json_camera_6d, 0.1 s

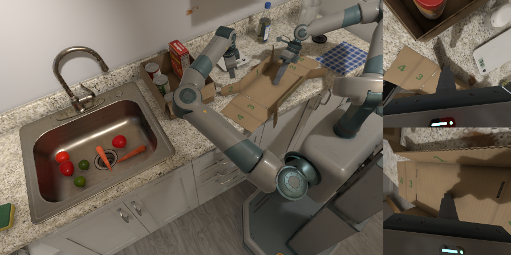R 440 -238 1304, -30 81 50, 65 -21 73, 0. L 200 -256 1227, 25 42 87, -12 -88 46, 0. Base. Camera 1113, -8 -59 -81
{"right": {"position": [0.440, -0.238, 1.304], "rotation": [-0.700, -0.545, 0.462, 0.649, -0.215, 0.730], "gripper": 0.000}, "left": {"position": [0.200, -0.256, 1.227], "rotation": [-0.960, 0.222, 0.171, -0.121, -0.879, 0.461], "gripper": 0.000}, "base": [0.000, 0.000, 0.000]}

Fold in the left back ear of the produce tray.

{"right": {"position": [0.442, -0.228, 1.319], "rotation": [-0.699, -0.542, 0.467, 0.657, -0.227, 0.719], "gripper": 0.000}, "left": {"position": [0.178, -0.227, 1.262], "rotation": [-0.962, 0.049, 0.268, 0.067, -0.911, 0.408], "gripper": 0.000}, "base": [0.000, 0.000, 0.000]}
